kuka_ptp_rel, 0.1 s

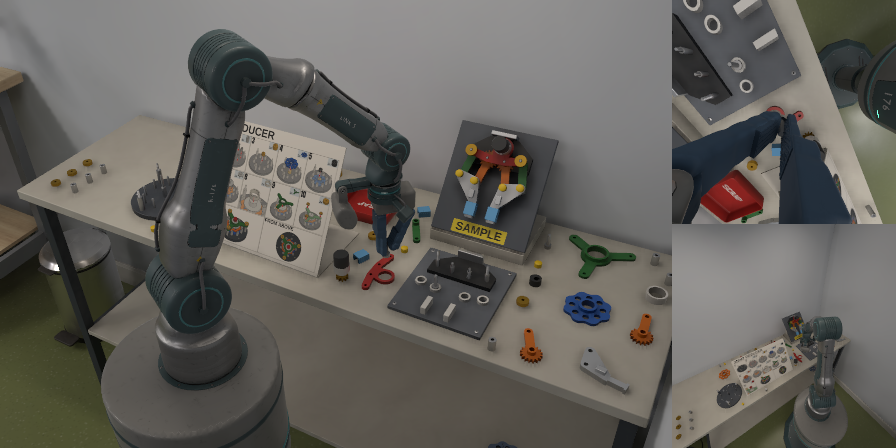R joints 17 14 121 1 45 -74, 447 -120 966, 0 1 -100, -84 55 0, 6. Torso joints 143. Base. Camera -491 -879 1911, 58 56 -59, 67 -75 -5

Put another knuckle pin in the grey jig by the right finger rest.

PTP_REL {A1 2.44, A2 2.28, A3 -3.51, A4 0.02, A5 1.23, A6 -2.45}
GRIP(0.0)
